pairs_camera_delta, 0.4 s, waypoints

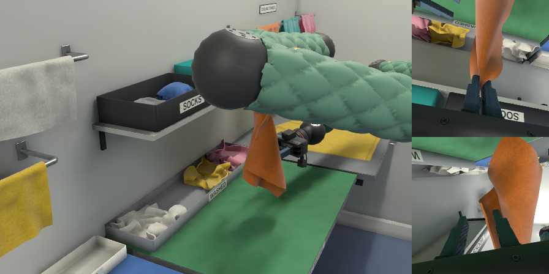R 195 58 1319, -78 36 -52, 62 27 -74, 40. L 159 -86 1168, -55 62 56, -48 31 -82, 5. Base. Camera 684, -1 -94 -34

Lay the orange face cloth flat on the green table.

R: position x=-62 y=+23 z=-45 rotation rx=-0.2 ry=+0.6 rz=+0.9 grip=-12 | L: position x=+0 y=+0 z=-1 rotation rx=+0.0 ry=-0.1 rz=+0.0 grip=-1 | base forward=+0 left=+0 turn_left=+0.0
